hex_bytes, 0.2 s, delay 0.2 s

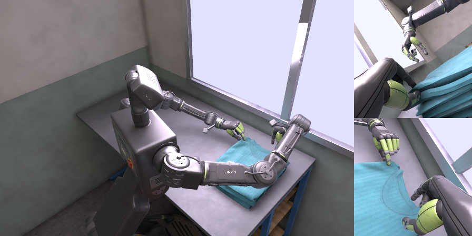R 402 913 951, -20 98 -9, 4 10 99, 24, tips 15 20 124, 15 74 125, 7 43 75, -10 40 66, -22 39 60. L 283 986 1088, 63 58 -52, -44 82 37, 0, tips 15 -37 123, 16 -54 125, 7 -45 63, -10 -43 56, -22 -41 51. Base. Camera 1061, -5 60 80, 100 7 0

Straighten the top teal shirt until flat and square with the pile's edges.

800800800800800800BFA8008008008008008008008008008008008008008008007FD7F27DD800800800FFF800800800800800800800800800800800800800800800800800800
